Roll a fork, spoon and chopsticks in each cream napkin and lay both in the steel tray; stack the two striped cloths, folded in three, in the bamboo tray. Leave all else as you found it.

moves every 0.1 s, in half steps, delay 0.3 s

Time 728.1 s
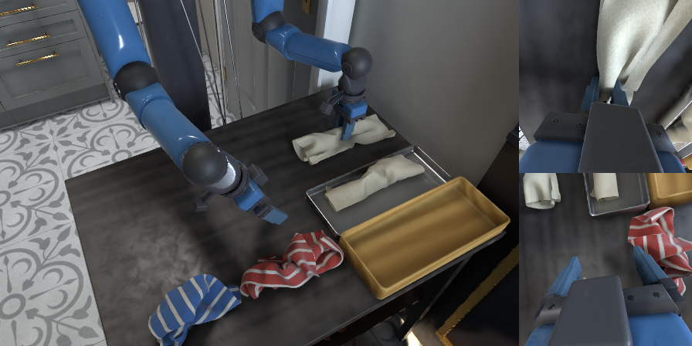C550 R508680381551582526546500411094e435638432 L560700454500600500546500411024e509651515

hold
L500502500500500500496
hold
L500502500502500501495
hold
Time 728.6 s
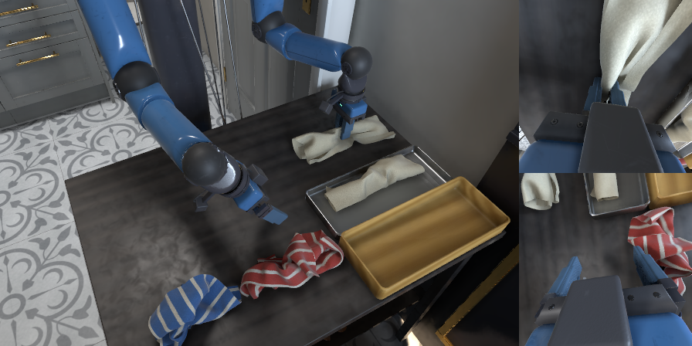C550 R508680381551582526546500411094e435638432 L560700454500600500545500411017e509651516

hold
hold
hold
hold
hold
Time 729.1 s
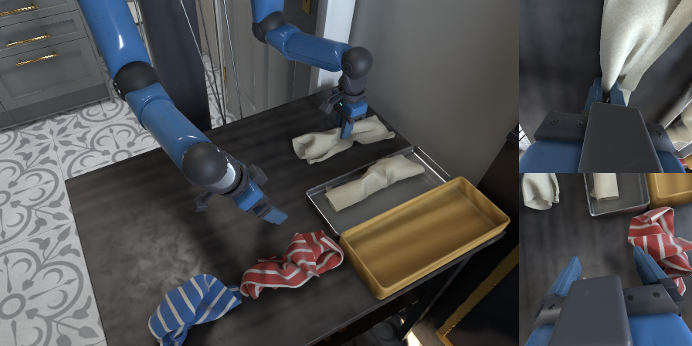C550 R508680381551582526546500411094e435638432 L560700454500600500545500411016e510651515

hold
L500500500
L500496500
L500492500500500500505
L502490501
L500490500498500499505
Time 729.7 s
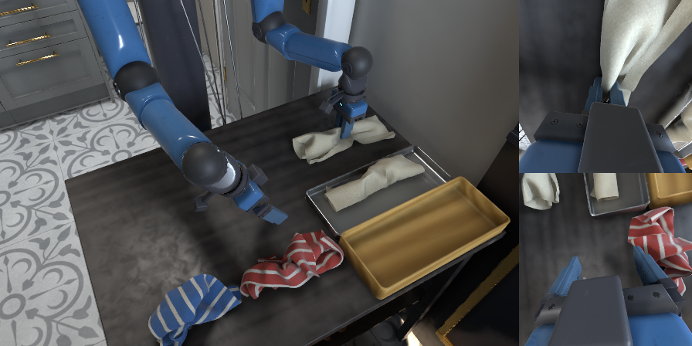C550 R508680381551582526546500411094e435638432 L560699454500600500545500411016e510651515

L500486500
L499480497498500499505
L501474494
L500472491498500499500
L500470491496500498500
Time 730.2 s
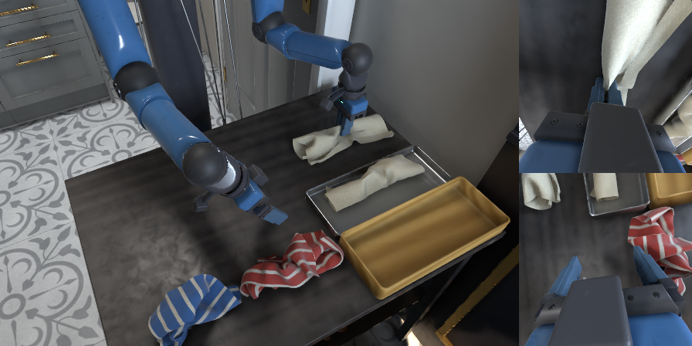C550 R508680381551582526546500411094e435638432 L560697455500600500545500411010e509651515

L500468491496500498500
L502468492496500498500
L502472492
L499476493498500499500
L500484496
